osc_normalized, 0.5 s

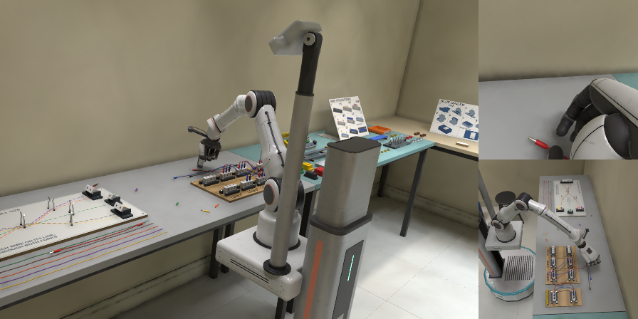R 767 -291 24, 12 12 -98, 69 -73 0, 7, tips 25 46 155, 25 87 157, 9 62 105, -14 57 94, -30 55 85. Base. Camera -766 1263 785, 61 -73 -31, -74 -66 12

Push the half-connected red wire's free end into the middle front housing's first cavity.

[0.056, 0.054, -0.163, 0.007, 0.001, 0.000, 0.90, 0.000, 0.000, 0.000, 0.000, 0.000, 0.000, 0.000, 0.000, 0.000, 0.000, 0.000, 0.000, 0.000, 0.000, 0.000, 0.000, 0.000, 0.000]
